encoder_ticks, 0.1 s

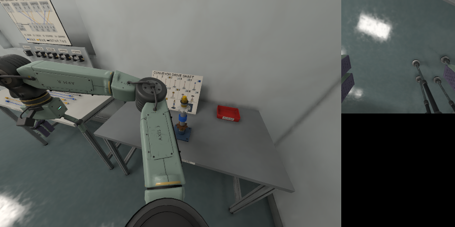R joints 0 109 -77 90 -71 103 -86, 569 387 253, 0 0 -100, 0 -100 0, 120. Torso joints 605. Base. Camera 239 -5 605, 76 -6 -64, -7 -100 0
2044,3285,1177,3069,1241,3218,1074,120,605,0,0,2048

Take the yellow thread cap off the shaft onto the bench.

2043,3286,1177,3069,1242,3219,1076,120,605,23,-23,2048
